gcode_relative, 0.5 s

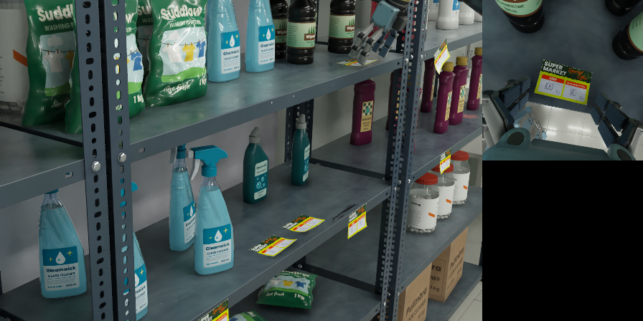R 811 278 1269, 30 29 -91, 72 -69 2, 120. Camera -942 878 1571, 94 -14 -31, -14 -99 2

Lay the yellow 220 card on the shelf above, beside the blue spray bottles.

G91 G1 X-63.7 Y-29.7 Z-28.3 A0.1 B0.1 C0.0 S119.6
